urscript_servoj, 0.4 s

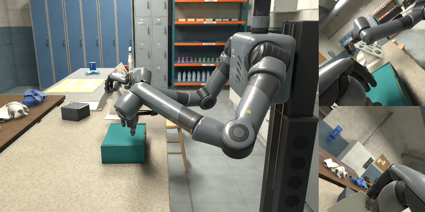R joints 21 13 -17 93 -44 -62 60, 695 -264 982, 54 -34 -77, 68 -37 64, 0, tips 17 41 122, 24 52 124, 6 54 123, -13 49 120. L joints 23 42 -19 106 93 -68 -46, 540 95 918, 4 -37 -93, -17 91 -37, 31, tips 17 -23 123, 26 -71 124, 6 -70 124, -15 -71 121. Torso joints 648. Base. Camera 413 1154 1325, 2 -96 -29, -100 -2 0
servoj([0.3666, 0.2310, -0.2929, 1.6164, -0.7635, -1.0826, 1.0402]) # right
rq_move(255) # right
set_thumb([0.017, 0.041, 0.122]) # right
set_index([0.024, 0.052, 0.124]) # right
set_middle([0.006, 0.054, 0.123]) # right
set_ring([-0.013, 0.049, 0.120]) # right
servoj([0.4064, 0.7276, -0.3321, 1.8580, 1.6156, -1.1887, -0.8052]) # left
rq_move(172) # left
set_thumb([0.017, -0.023, 0.123]) # left
set_index([0.026, -0.071, 0.124]) # left
set_middle([0.006, -0.070, 0.124]) # left
set_ring([-0.015, -0.071, 0.121]) # left
set_torso([0.648])
set_base([0.000, 0.000, 0.0000])

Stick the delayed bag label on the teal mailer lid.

servoj([0.3410, 0.2228, -0.4903, 1.7100, -0.7977, -1.1837, 1.0367]) # right
set_thumb([0.019, 0.054, 0.117]) # right
set_index([0.023, 0.041, 0.120]) # right
set_middle([0.006, 0.049, 0.121]) # right
servoj([0.4057, 0.7281, -0.3312, 1.8595, 1.6158, -1.1885, -0.8048]) # left
set_thumb([0.017, -0.023, 0.124]) # left
set_base([0.000, 0.000, 0.0005])
